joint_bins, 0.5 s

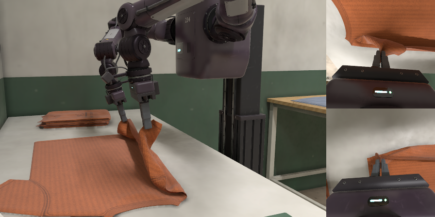R joints 100 50 -119 121 -74 9 158, 319 -205 86, -27 0 -96, -1 100 0, 5. L joints 117 57 -122 126 -78 13 150, 352 243 157, -14 1 -99, -7 -100 0, 3. Torso joints 743. Base. Camera 594 1052 341, -33 -93 -16, -94 34 0

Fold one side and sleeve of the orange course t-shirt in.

119 107 124 91 126 154 110 15 107 98 122 76 134 144 101 0 131 128 128 128
